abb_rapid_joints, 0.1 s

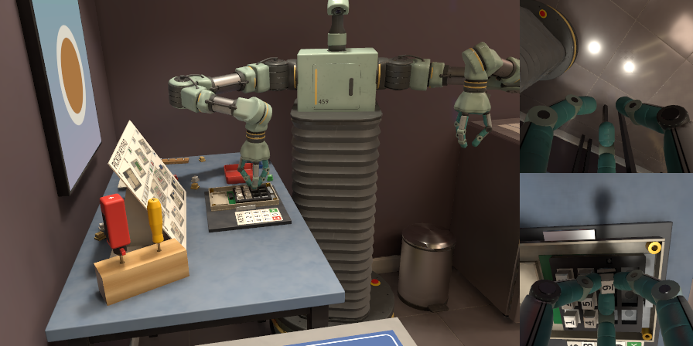R joints 87 54 -100 128 -130 105 147, 369 -259 910, -5 -8 -100, 26 96 -9, 12, tips 0 -14 145, 14 8 146, -11 7 146. L joints 81 78 -63 127 -130 134 81, 342 383 1049, 0 0 -100, 17 99 0, 25, tips 0 20 147, 18 -10 147, -18 -10 147. Torso joints 383. Base. Camera 1679 -31 1446, -92 -15 -35, -14 99 -4
T_ROB_R: MoveAbsJ [87.5,54.5,-99.8,128.2,-130.4,105.3,146.6], vmax, fine, tool0;
T_ROB_R: g_MoveTo 12.4;
T_ROB_R: Set_thumb [0.0,-13.7,145.2];
T_ROB_R: Set_index [13.6,8.3,145.7];
T_ROB_R: Set_middle [-11.2,6.5,145.7];
T_ROB_L: MoveAbsJ [81.1,77.8,-62.7,126.9,-129.8,134.0,80.6], vmax, fine, tool0;
T_ROB_L: g_MoveTo 25.1;
T_ROB_L: Set_thumb [0.0,20.4,147.0];
T_ROB_L: Set_index [18.1,-10.4,146.7];
T_ROB_L: Set_middle [-17.8,-9.9,146.7];
Set_torso [383.1];
Set_base [0.0,0.0,0.0];

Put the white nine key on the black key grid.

T_ROB_R: MoveAbsJ [87.1,54.1,-99.9,127.9,-130.8,105.0,146.8], vmax, fine, tool0;
T_ROB_R: g_MoveTo 0.0;
T_ROB_R: Set_thumb [1.0,-4.1,140.3];
T_ROB_R: Set_index [0.1,-4.4,135.7];
T_ROB_R: Set_middle [-8.0,4.1,143.6];
T_ROB_L: MoveAbsJ [81.1,77.7,-62.7,126.8,-129.8,134.0,80.5], vmax, fine, tool0;
T_ROB_L: g_MoveTo 24.9;
T_ROB_L: Set_thumb [0.0,20.5,147.0];
T_ROB_L: Set_index [18.0,-10.4,146.8];
T_ROB_L: Set_middle [-17.1,-9.7,146.9];
Set_base [-0.1,0.0,0.0];
